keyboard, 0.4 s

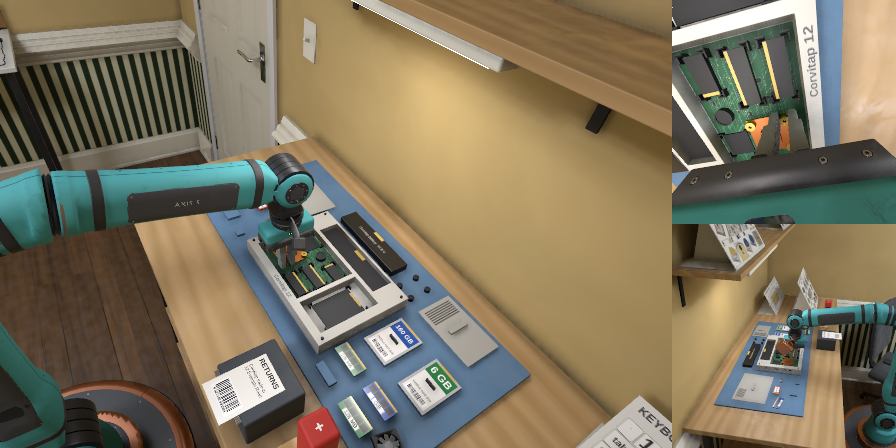R -54 694 634, 0 100 0, -82 0 -57, 13. Base. Camera 743, 6 67 74, 100 -8 0

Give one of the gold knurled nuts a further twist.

> a2 e43 x5
